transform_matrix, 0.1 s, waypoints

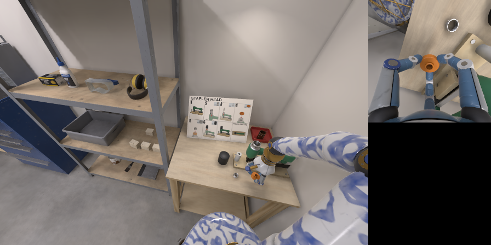R 443 -77 67, 1 0 -100, 100 6 1, 35, tips 0 -26 146, 22 13 146, -22 12 146. Head 18 42. Camera 20 177 732, 71 23 -67, 31 -95 0
matrix: -0.055 0.998 0.007 0.443 0.998 0.055 -0.002 -0.077 -0.003 0.007 -1.000 0.067; gripper: 0.035; thumb: 0.000 -0.026 0.146; index: 0.022 0.013 0.146; middle: -0.022 0.012 0.146
head: 0.316 0.733

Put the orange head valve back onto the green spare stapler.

matrix: -0.133 0.991 0.005 0.443 0.991 0.133 -0.001 -0.077 -0.001 0.005 -1.000 0.098; gripper: 0.021; thumb: 0.000 -0.015 0.141; index: 0.008 0.004 0.139; middle: -0.008 0.004 0.140
